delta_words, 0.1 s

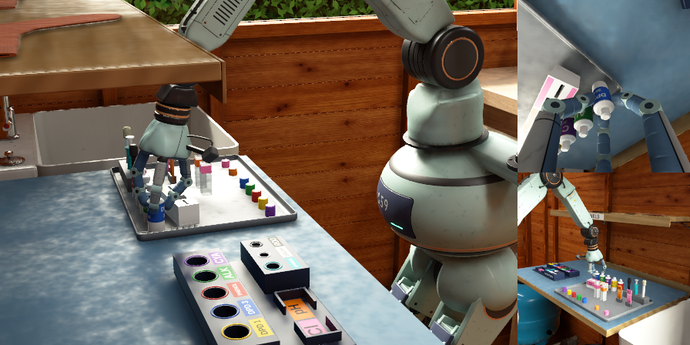R -187 452 1191, -22 97 -7, -82 -22 -52, 26, tips 0 -22 146, 18 10 146, -18 10 146. Base. Camera 512, 0 32 95, 100 1 0

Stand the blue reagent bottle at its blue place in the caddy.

R right 0 close 16t500511495i487492493m513493494 B500500500
